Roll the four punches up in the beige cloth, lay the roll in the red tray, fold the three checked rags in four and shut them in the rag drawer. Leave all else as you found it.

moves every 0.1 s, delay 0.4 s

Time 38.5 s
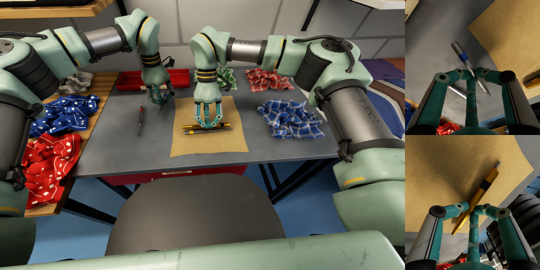C552 R505594339503594466508466406008t500483646i506507643m494507643e566536327 L461591367500600500600500496006t500515645i506493642m494493642e415531313 E495551

R500502498
hold
R501499499
hold
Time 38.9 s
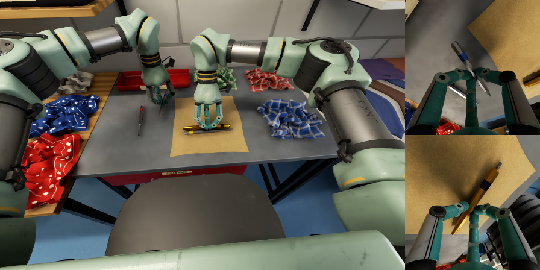C552 R505596339503594466508466406008t500483646i506507643m494507643e567537327 L461591367500600500600500496006t500515645i506493642m494493642e415531313 E495551

hold
R502499499
R503499499
R505500499
R505500499
hold
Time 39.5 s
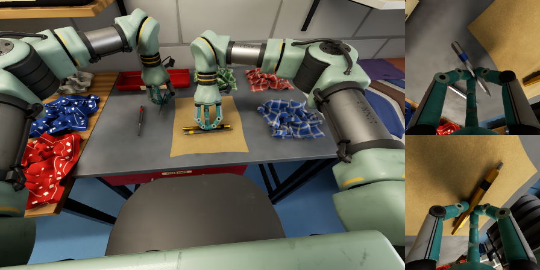C552 R505596339503594466508466406008t500483646i506507643m494507643e567537327 L461591367500600500600500496006t500515645i506493642m494493642e415531313 E495551

hold
hold
hold
Ri492492494m508492494
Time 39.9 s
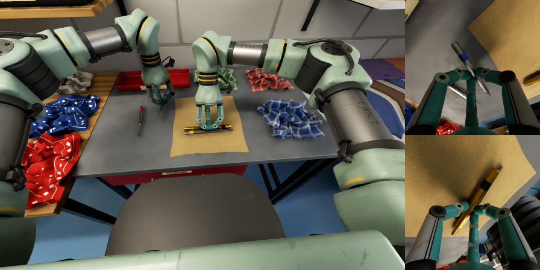C552 R507597339503594466508466406008t500483646i506507643m494507643e568537327 L461591367500600500600500496006t500515645i506493642m494493642e415531313 E495551

Rt500507497i499496499m501496499
R501499498501499501500t500499500i508501503m492501503
Rt500495501i512503504m487504504
Rt500494500i514504503m486504503
R500499499500500500500i508503502m491504502
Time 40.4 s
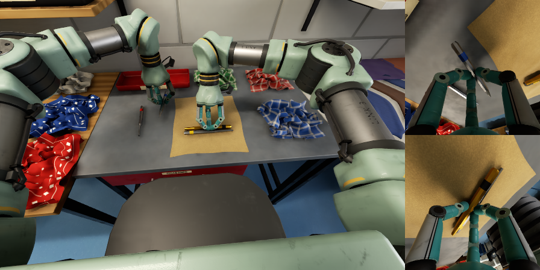C551 R507597339503594466508466406008t500483646i506507643m494507643e568537327 L461591367500600500600500496006t500515645i506493642m494493642e415531313 E495551

Rt500498500m494502501
Ri501501500m495502501
R500498499
R500496499t500499500i501501500m496502501
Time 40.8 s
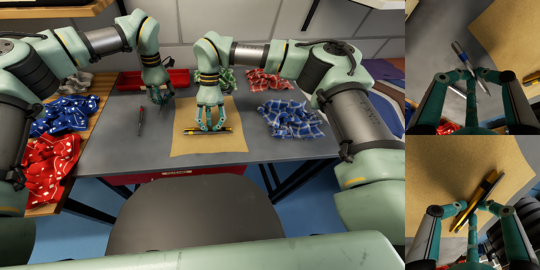C551 R507597339503594466509466406028t500478646i519511646m482511646e569537327 L461591367500600500600500496006t500515645i506493642m494493642e415531313 E495551

R501492499
R501489500m501500500
R501486500
R501484500t500499500
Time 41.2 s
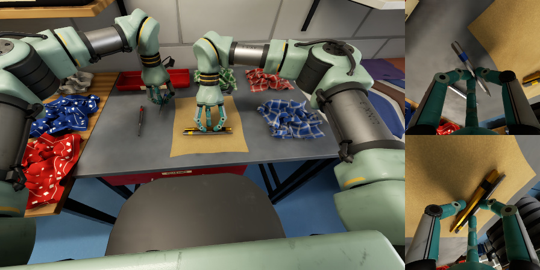C551 R507597339503594466509466406032t500477646i520511647m478512647e568537327 L461591367500600500600500496006t500515645i506493642m494493642e415531313 E495551

R502484499
R504484499501500500500i501501500
R510485499502500500500
R516485498504500500500t500499500i501501500
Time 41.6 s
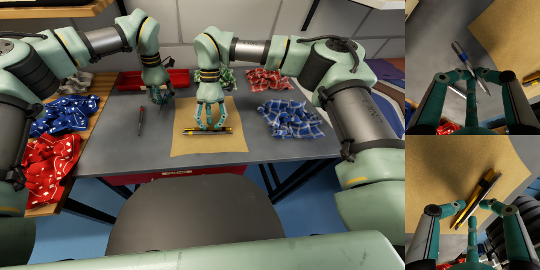C551 R507593339503594466509466406032t500476646i520512647m478513647e568535327 L461591367500600500600500496006t500515645i506493642m494493642e415531313 E495551

R525485498506500501500
R532485497508500501500e534495491
R540484497510500501500e542494487
R546485497511500501500t500499500i501500500m499501500
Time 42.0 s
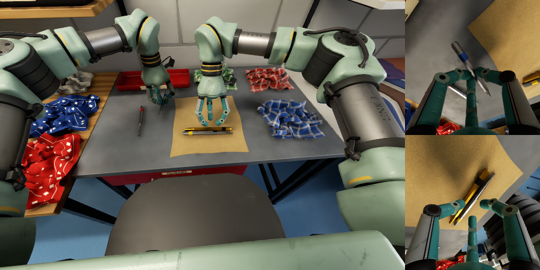C551 R510588339503595468509468406034t500475646i521513647m478512647e571531326 L461591367500600500600500496006t500515645i506493642m494493642e415531313 E495551

R552485497513500501500
R556484496514500501500
R561484495516500501500
R560485495516500501500
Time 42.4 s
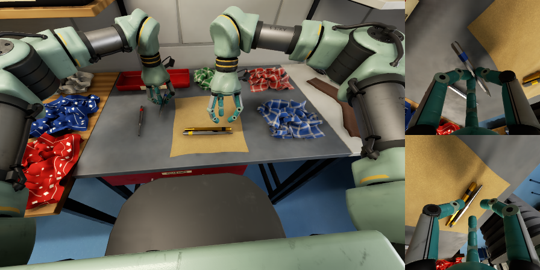C551 R521584339502598478509478403034t500474646i522513647m478512647e584529322 L461591367500600500600500496006t500515645i506493642m494493642e415532313 E495551

R545489496
R524494497506500500500
R508497499
hold
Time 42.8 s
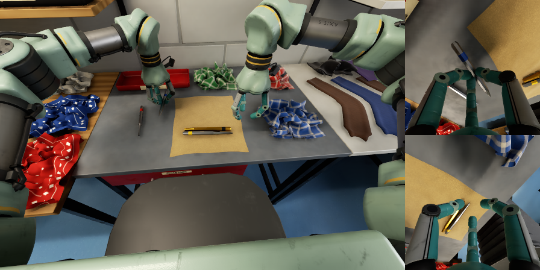C551 R540579339500600495509495401036t500474646i522513647m477513647e604526311 L461591367500600500600500496006t500515645i506493642m494493642e415531313 E495551

hold
hold
hold
hold
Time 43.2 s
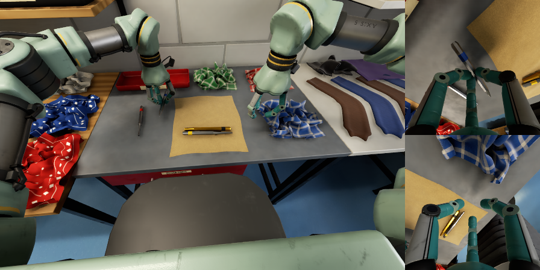C551 R546578339500600500509500400036t500474646i522513647m477513647e609526307 L460591367500600500600500496006t500515645i506493642m494493642e414531314 E495551

hold
R498498499
hold
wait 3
L504497496500494500500
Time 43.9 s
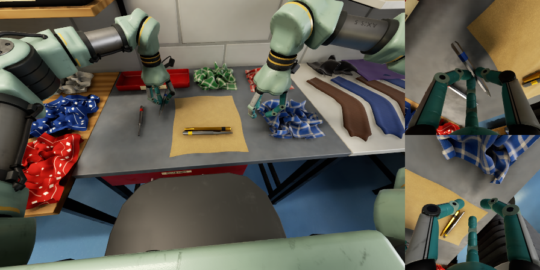C551 R546578339500600500509500400036t500474646i522513647m477513647e609525307 L460591367500600500600500496006t500515645i506493642m494493642e415531313 E495551

L509495494500488500500
L513494492500483500500
L514493492501482500500
L514494492500482500500
L514494491500482500500
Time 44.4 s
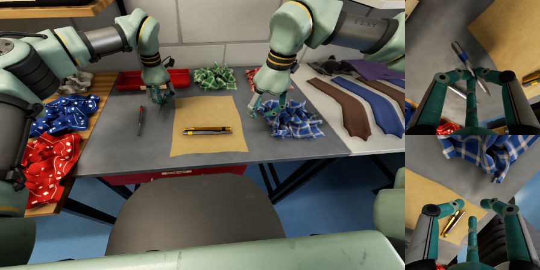C551 R546578339500600500509500400036t500474646i522513647m477513647e609525307 L461590367500600500600500499006t500515645i506493642m494493642e415531313 E495551

L513494491500482500500
L514495491500482500500
L514495491500483500500
L514495491500483500500
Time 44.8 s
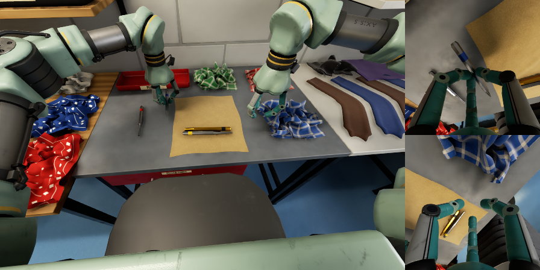C551 R546578339500600500509500400036t500474646i522513647m477513647e609525307 L466589365500600500598500519006t500515645i506493642m494493642e417531314 E495551

L514496491500483500500
L514496491500483500500
L514497491500483500500
L514497491500484500500
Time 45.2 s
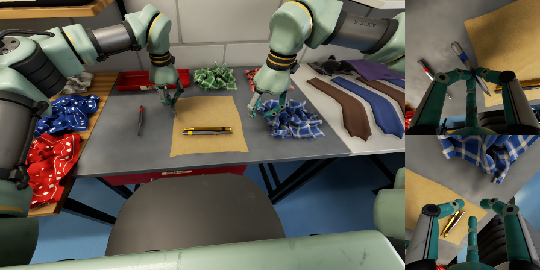C551 R546578339500600500509500400036t500474646i522513647m477513647e609525307 L470588362500600500592500538006t500515645i506493642m494493642e419531315 E495551

L514497490500484500500
L514498490500484500500
L514498490500483500500
L515499490499483500500
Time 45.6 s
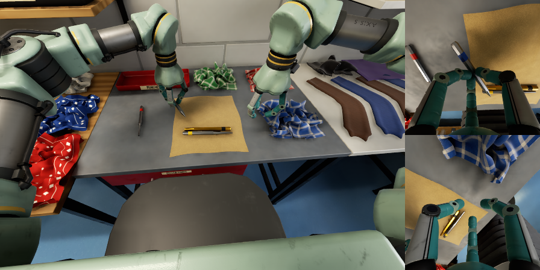C551 R546578339500600500509500400036t500474646i522513647m477513647e609525307 L475587360500600500583500556006t500515645i506493642m494493642e421531315 E495551

L515499490498482501500
L516499490497481501500e516507505
L516499490496480502500e518507505
L517499490495479502500
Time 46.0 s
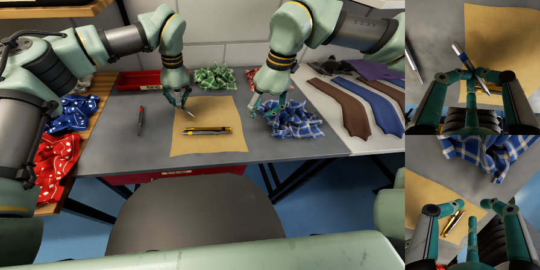C551 R546578339500600500509500400036t500474646i522513647m477513647e609525307 L480587357500600500571501570006t500515645i506493642m494493642e423532316 E495551

L517500490495479502500
L517500489494479502500
L517500489494480502500
L516500490493480502500
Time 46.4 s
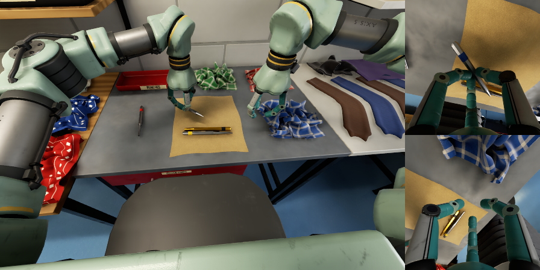C551 R546578339500600500509500400036t500474646i522513647m477513647e609525308 L485587354499600496555504584006t500515645i506493642m494493642e428534318 E495551

L516500490493481502500
L515500490492481502500
L514500490492483502500
L513501491493485502500
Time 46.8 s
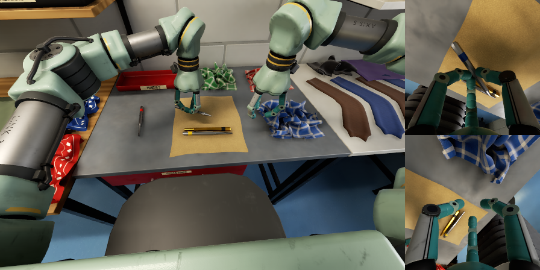C551 R546578339500600500509500400036t500474646i522513647m477513647e609526307 L491588350498599489533511594006t500515645i506493642m494493642e434535319 E495551

L512501492493487502500
L511501492493489501500
L510501492493491501500
L508502493494493500500
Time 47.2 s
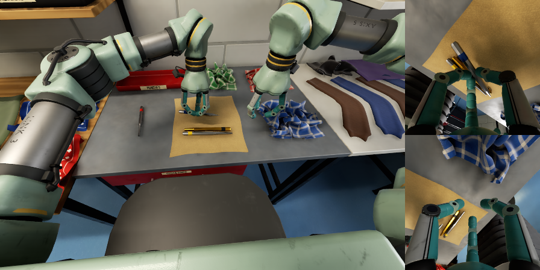C551 R546578339500600500509500400036t500474646i522513647m477513647e609526308 L496588347499598479513521597006t500515645i506493642m494493642e440537320 E495551

L507503493494496500500
L506504494494497500500
L505506494494499500500
L505508495495499500500
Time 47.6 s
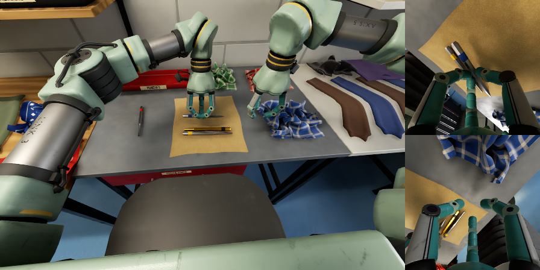C551 R546578339500600500509500400036t500474646i522513647m477513647e609526308 L500589345500596472500528596006t500515645i506493642m494493642e444539320 E495551

L504510495495499500500
L503511495495499500500
L503512496495500500500
L502512496495500500500
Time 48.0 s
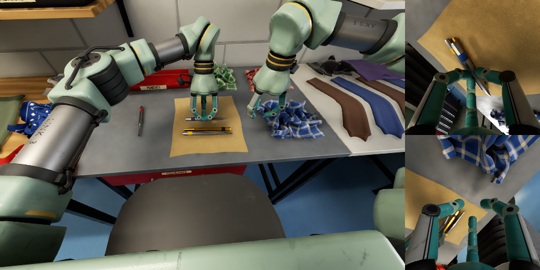C551 R546578339500600500509500400036t500474646i522513647m477513647e609526308 L502591343501594465497535594006t500515645i506493642m494493642e447541320 E495551

L501508497
hold
L499500498
hold
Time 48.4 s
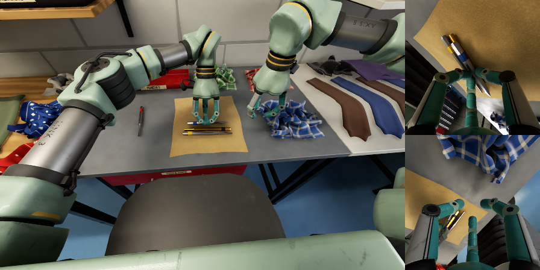C551 R546578339500600500509500400036t500474646i522513647m477513647e609526308 L504595342501591460497540591006t500515645i506493642m494493642e450543320 E495551

hold
hold
Lt500491496i495507496m506507496
Lt500496499i501503500m499503500
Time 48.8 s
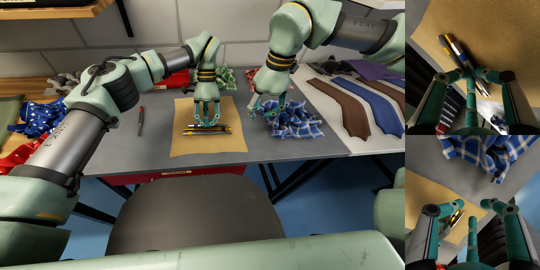C551 R546578339500600500509500400036t500474646i522513647m477513647e609526307 L504597342501591458496542590006t500515645i506493642m494493642e450544320 E495551

Lt500502501i508499503m492499503
Lt500506501i512496504m488496504
Lt500506501i512495504m487495504
Li507497502m492496502
Lt500501500
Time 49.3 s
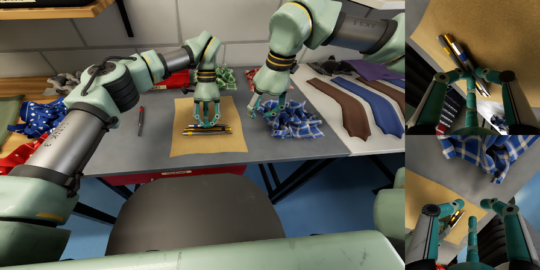C551 R546578339500600500509500400036t500474646i522513647m477513647e609526308 L504597342501591458496542591009t500516646i508493643m492493643e450544320 E495551

Lt500501500i502499500m496498501
L499497499
L499495499t500502500i503498500m496498500
L500490500t500501500i501499500m497498500
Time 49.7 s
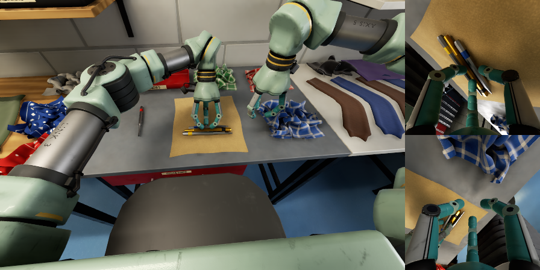C551 R546578339500600500509500400036t500474646i522513647m477513647e609526308 L504597342501591458496542590027t500522647i518489646m481489646e450544320 E495551

L499486500t500502500i501499500m499500500
L499481501m501500500
L499480501
L499484501
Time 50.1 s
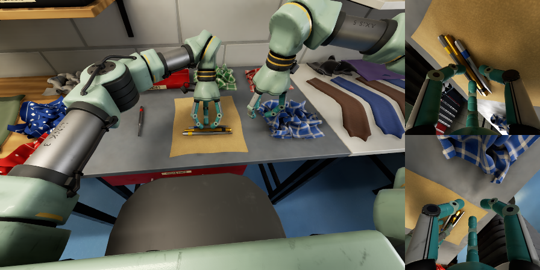C551 R546578339500600500509500400036t500474646i522513647m477513647e609526308 L504596342501591458496542590032t500523647i521488646m478487647e450543320 E495551

hold
hold
hold
hold
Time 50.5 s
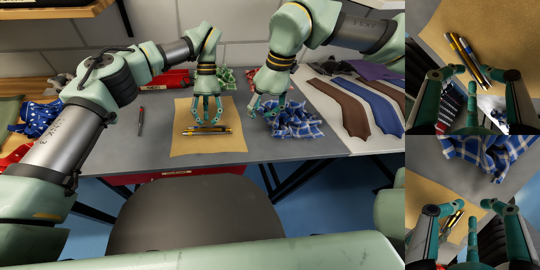C551 R546578339500600500509500400036t500474646i522513647m477513647e609526308 L504590343501591458496542591033t500524647i521488646m479487647e451539320 E495551

L493496498504496501500
L486494498508491502500i501500500
L480492499510487503500
L478492499511485503500e464507499
L479493500511485503500
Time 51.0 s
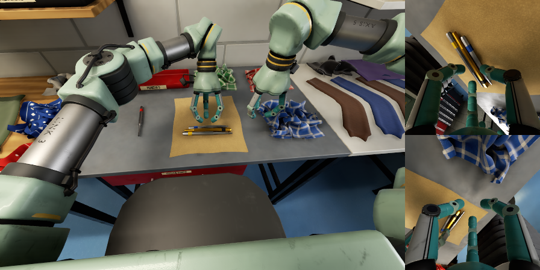C551 R546578339500600500509500400036t500474646i522513647m477513647e609526308 L504589343501591458496542591033t500524647i521488646m479487647e451539320 E495551

R500499499 L480494500511485503500t500501500m499500500
L480494500510485504500
L479494500510485504500
L479495500509485504500
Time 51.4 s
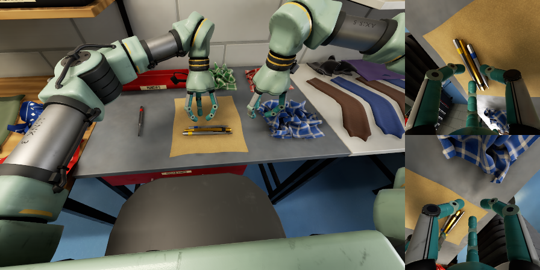C551 R546578339500600500509500400036t500474646i522513647m477513647e609526308 L498587343504595470480530593033t500524647i522488646m479487647e439540320 E495551

L479495500509485503500
L479496501508485503500
L479496501508485503500
L479497501507485503500
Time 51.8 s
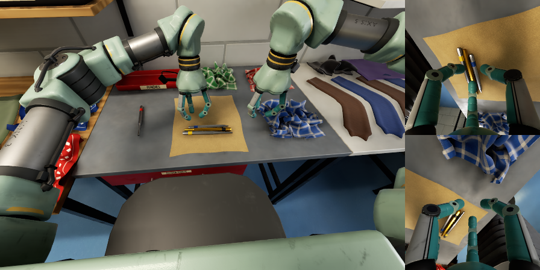C551 R546577339500600500509500400036t500474646i522513647m477513647e609525307 L491585344504598482463518591034t500525647i522488646m478487647e430540319 E495551

L479497501507485503500t500501500i501499500
L479497501506486502500
L479497502505486502500
L479498502504486502500
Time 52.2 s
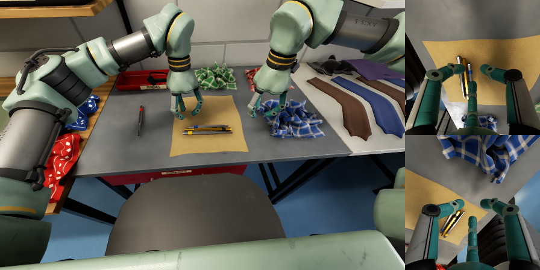C551 R546578339500600500509500400036t500474646i522513647m477513647e609525307 L485584345502600492447508585034t500525647i522488646m478487647e423540317 E495551

L479498502503485502500m499499500
L479498502502485501500
L479498502501486501500
L479499502501486500500
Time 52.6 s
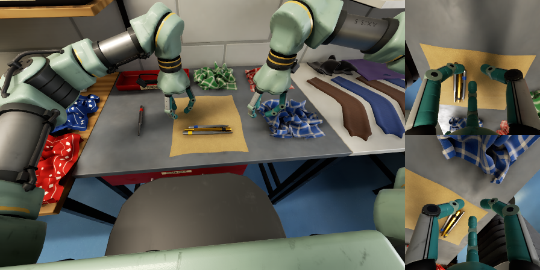C551 R546578339500600500509500400036t500474646i522513647m477513647e609525307 L478584346501600498434502575036t500526647i523487647m478487647e417540315 E495551

L479500502501486500500
L479500503500485500500
L479500503500485500500
L479501503500485500500
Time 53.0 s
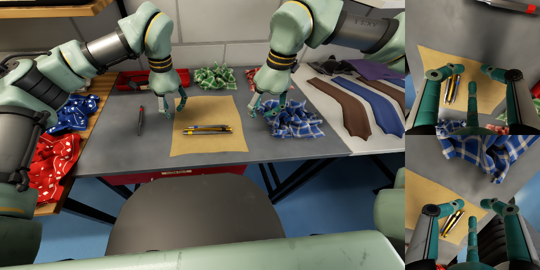C551 R546578339500600500509500400036t500474646i522513647m477513647e609525307 L471584347500600500423500563037t500526647i523487647m477487647e412541313 E495551

L479502503500484500500i501500500
L478503504500484500500
L479503504500484500500
L478504504500484500500
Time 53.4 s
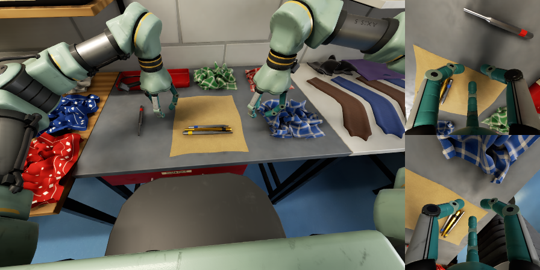C551 R546578339500600500509500400036t500474646i522513647m477513647e609525307 L465584349500600500413500549037t500526647i523487647m477487647e407542312 E495551

L479504504500483500500
L479505504500483500500
L479505504500483500500
L479505504500483501500
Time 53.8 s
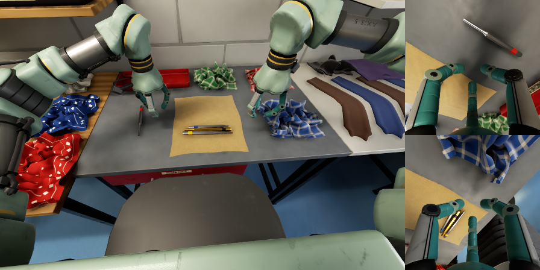C551 R546578339500600500509500400036t500474646i522513647m477513647e609525307 L458586350500600500406500533037t500526647i523487647m477486647e403544309 E495551

L479506505500482501500
L479507505500482500500
L479507505500482500500t500501500m499500500
L478507505501482500500
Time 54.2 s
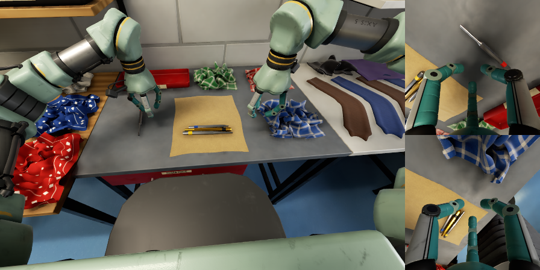C551 R546578339500600500509500400036t500474646i522513647m477513647e609525307 L451588352500600500401500514037t500526647i523487647m477486647e399546307 E495551

L480507505501483500500
L486505503500488500500
L492502501500493500500
hold
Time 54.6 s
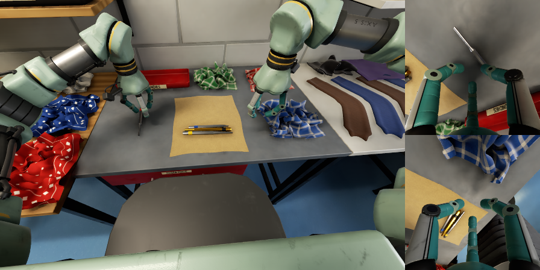C551 R546578339500600500509500400036t500474646i522513647m477513647e609525307 L444590354500600500400500493038t500527647i523487647m477486647e396548305 E495551

hold
L500499499
hold
L500502500
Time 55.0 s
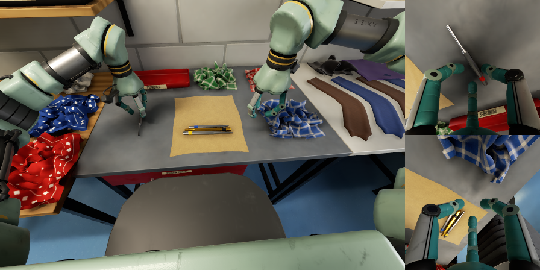C551 R547578339500600500509500400036t500474646i522513647m477513647e609525307 L440592355500600500402500482038t500527647i523487647m476486647e395550304 E495551

L500508501
L499512501
L499513501
L499511501
L500508500
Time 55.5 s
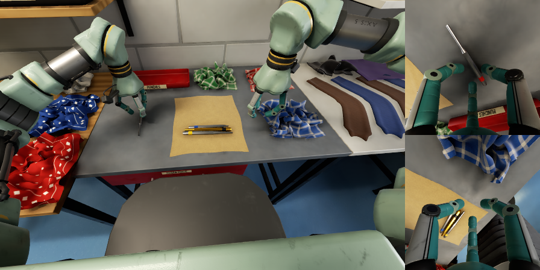C551 R546578339500600500509500400036t500474646i522513647m477513647e609525307 L440593355500600500402500482038t500527647i523487647m476486647e395550304 E495551

L500506499
L500504499
L500503499
L500502499
